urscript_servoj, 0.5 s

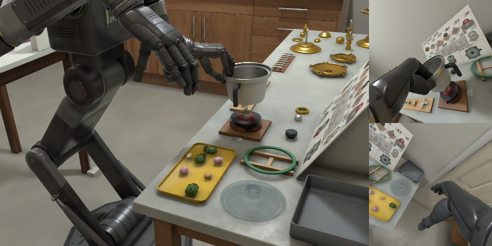R joints 51 76 -25 117 -107 87 -147, 423 -380 320, 0 0 -100, 100 0 0, 96, tips 15 -12 123, 21 106 124, 4 106 125, -13 107 122, -28 104 102. L joints 21 1 -60 122 -53 -110 56, 390 41 172, 45 21 -87, -79 -36 -50, 0, tips 16 -38 124, 21 -52 126, 4 -52 124, -12 -58 121, -27 -62 108. Torso joints 339. Base. Camera 766 -984 584, -40 80 -46, 90 44 -3
servoj([0.8914, 1.3238, -0.4395, 2.0492, -1.8760, 1.5107, -2.5738]) # right
rq_move(0) # right
set_thumb([0.015, -0.012, 0.123]) # right
set_index([0.021, 0.106, 0.124]) # right
set_middle([0.004, 0.106, 0.125]) # right
set_ring([-0.013, 0.107, 0.122]) # right
set_little([-0.028, 0.104, 0.102]) # right
servoj([0.3641, 0.0247, -1.0519, 2.1301, -0.9198, -1.9280, 0.9716]) # left
rq_move(255) # left
set_thumb([0.016, -0.038, 0.124]) # left
set_index([0.021, -0.052, 0.126]) # left
set_middle([0.004, -0.052, 0.124]) # left
set_ring([-0.012, -0.058, 0.121]) # left
set_little([-0.027, -0.062, 0.108]) # left
set_torso([0.339])
set_base([0.000, 0.000, 0.0000])

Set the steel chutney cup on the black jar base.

servoj([0.8895, 1.3243, -0.4400, 2.0498, -1.8767, 1.5086, -2.5733]) # right
servoj([0.2628, 0.0391, -1.0082, 2.0934, -0.9312, -1.8068, 1.0245]) # left
set_thumb([0.018, -0.070, 0.108]) # left
set_index([0.019, -0.033, 0.118]) # left
set_middle([0.004, -0.045, 0.121]) # left
set_ring([-0.013, -0.056, 0.120]) # left
set_little([-0.027, -0.062, 0.109]) # left
set_base([0.000, 0.000, -0.0001])
